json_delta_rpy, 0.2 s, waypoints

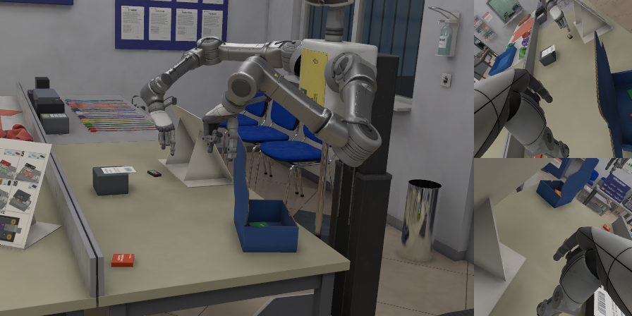R 586 -246 135, -9 -1 -100, -13 99 0, 52, tips 11 4 134, 16 98 136, 7 47 80, -11 44 71. L 574 428 291, 0 0 -100, -37 93 0, 51, tips 11 -5 134, 16 -97 135, 7 -47 80, -11 -44 71. Base. Camera 1001 1896 667, -30 -92 -25, -95 29 5

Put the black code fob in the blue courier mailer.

{"right": {"position": {"x": 12.8, "y": -44.4, "z": -28.0}, "rotation": {"roll": -0.2, "pitch": 0.9, "yaw": 3.0}, "grip": 0.51, "thumb": {"thumb_x": -0.2, "thumb_y": 0.0, "thumb_z": 0.0}, "index": {"index_x": 0.0, "index_y": 0.1, "index_z": 0.0}, "middle": {"middle_x": 0.0, "middle_y": 0.0, "middle_z": 0.1}, "ring": {"ring_x": 0.0, "ring_y": -0.1, "ring_z": -0.5}}, "left": {"position": {"x": -0.1, "y": 0.1, "z": 0.1}, "thumb": {"thumb_x": -0.2, "thumb_y": -0.3, "thumb_z": 0.0}, "index": {"index_x": 0.0, "index_y": -0.2, "index_z": 0.0}, "middle": {"middle_x": 0.0, "middle_y": 0.0, "middle_z": -0.1}, "ring": {"ring_x": 0.0, "ring_y": -0.4, "ring_z": -0.5}}, "base": {"forward": 0.0, "left": -0.1, "turn_left": 0.0}}
